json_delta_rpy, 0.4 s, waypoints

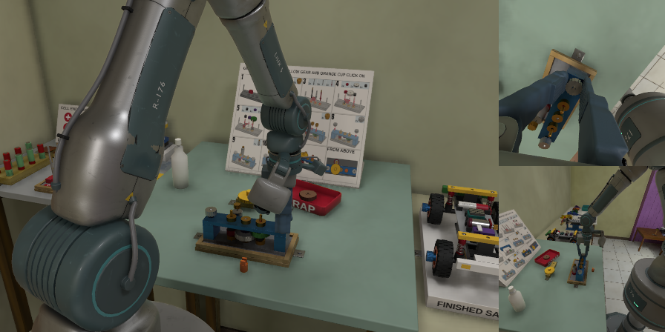R 393 -288 81, 0 -1 -100, -98 20 0, 25. Base. Camera -412 -162 579, 91 -6 -40, -7 -100 0

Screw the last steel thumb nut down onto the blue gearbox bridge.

{"arm": {"position": {"x": 0.8, "y": 5.4, "z": -0.3}, "rotation": {"roll": 0.3, "pitch": -0.1, "yaw": -17.4}, "grip": 0.21}, "base": {"forward": 0.0, "left": -0.1, "turn_left": 0.0}}
